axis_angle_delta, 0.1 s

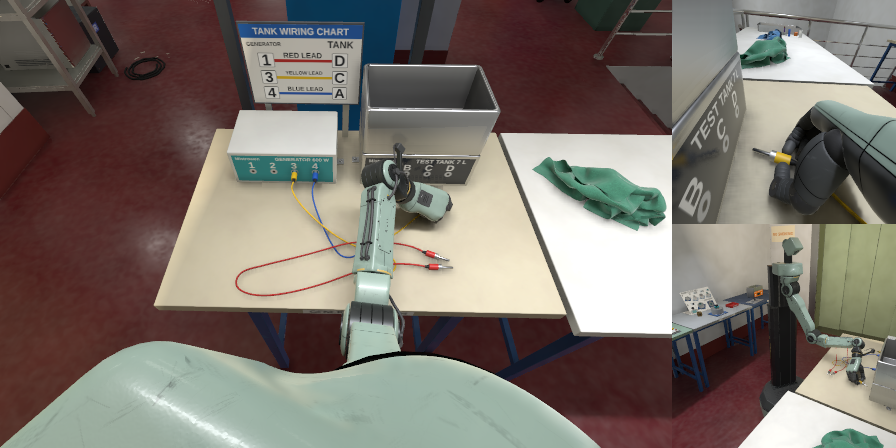R 715 217 -2, 47 14 -87, 28 -96 -1, 4, tips 23 38 129, 24 71 131, 8 52 90, -13 48 80. Base. Head 39 55. Camera 86 45 742, 45 37 -81, 63 -78 0

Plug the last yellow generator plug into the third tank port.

position: 0.0 0.0 -0.3; rotation: -0.35 0.93 -0.11 0.2; gripper: 0.3; thumb: 0.0 0.3 -0.2; index: 0.0 -0.4 -0.2; middle: 0.0 0.0 -0.1; ring: 0.0 0.0 -0.1
base: 0.0 0.0 0.0
